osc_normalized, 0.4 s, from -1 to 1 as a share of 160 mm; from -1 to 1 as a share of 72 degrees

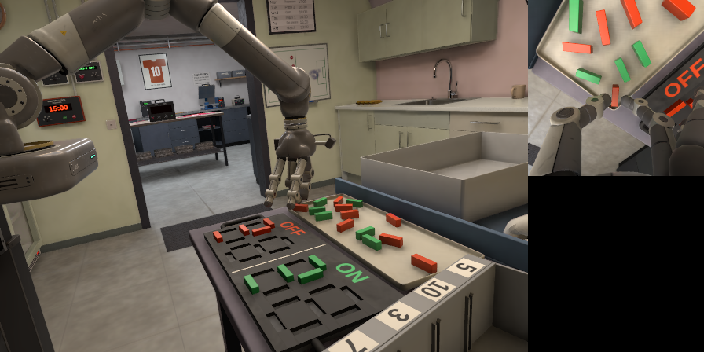R 660 82 54, -3 -2 -100, -68 -74 4, 15, tips 0 -20 176, 30 124 157, 0 19 178, -30 125 157. Camera 398 -765 337, 19 95 -24, 97 -22 -11

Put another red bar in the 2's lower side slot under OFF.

[0.002, 0.002, -0.104, 0.000, 0.000, 0.000, 0.79, 0.000, 0.000, 0.000, 0.000, 0.000, 0.000, 0.000, 0.000, 0.000, 0.000, 0.000, 0.000]
